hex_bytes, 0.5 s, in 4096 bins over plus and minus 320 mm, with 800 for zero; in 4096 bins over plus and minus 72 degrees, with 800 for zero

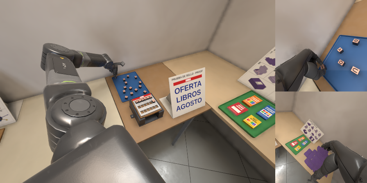R 567 -22 81, 0 100 0, 79 0 61, 96, tips 15 -12 123, 21 106 124, 4 106 125, -13 107 122, -28 104 102. L -178 576 722, 0 100 0, -7 0 -100, 4, tips 15 -33 124, 16 -61 125, 6 -44 70, -10 -40 62, -21 -39 56. Base. Head 52 47. Camera 624, 0 73 69, 100 0 0

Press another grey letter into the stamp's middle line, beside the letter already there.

7FE7FA7FE80080080000080080080080080080080080080080080080080080080099D9BE613805806745FFF8008008008008008008017FE7E98017FB7EA7FB7F97F3800800800800800
